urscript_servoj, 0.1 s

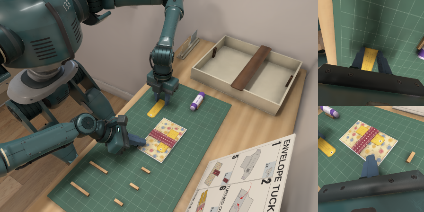R joints 80 45 -110 121 -159 38 64, 457 -51 26, 55 53 -64, 71 -70 3, 0. L joints 90 42 -106 111 -96 75 -20, 411 156 20, 0 0 -100, 100 0 0, 33. Torso joints 337. Base. Camera 727 -378 665, -36 57 -74, 85 53 0
servoj([1.3932, 0.7880, -1.9151, 2.1050, -2.7666, 0.6546, 1.1150]) # right
rq_move(255) # right
servoj([1.5703, 0.7309, -1.8474, 1.9403, -1.6721, 1.3134, -0.3510]) # left
rq_move(179) # left
set_torso([0.337])
set_base([0.000, 0.000, 0.0000])

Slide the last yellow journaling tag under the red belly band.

servoj([1.3928, 0.7851, -1.9190, 2.1011, -2.7608, 0.6558, 1.1137]) # right
servoj([1.5784, 0.7311, -1.8411, 1.9384, -1.6538, 1.3254, -0.3578]) # left
rq_move(184) # left
set_base([0.000, 0.000, 0.0001])
